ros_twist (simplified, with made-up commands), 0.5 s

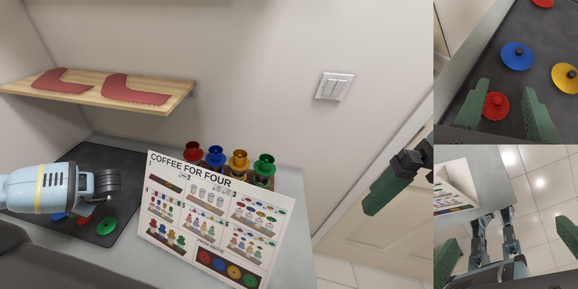R 300 -198 414, 0 0 -100, -14 -99 0, 110. L 322 556 78, -18 75 -64, 97 23 0, 38. Base. Head 15 40. Camera 137 22 618, 74 20 -64, 26 -97 0

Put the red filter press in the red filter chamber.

right_twist: {linear: {x: 0.000, y: 0.000, z: 0.000}, angular: {x: 0.00, y: 0.00, z: 0.00}}
right_gripper: {position: 0.110}
left_twist: {linear: {x: -0.006, y: 0.007, z: -0.012}, angular: {x: 0.00, y: 0.00, z: 0.08}}
left_gripper: {position: 0.038}
cmd_vel: {linear: {x: 0.000, y: 0.000}, angular: {z: 0.000}}
head: {pan: 0.00, tilt: 0.00}
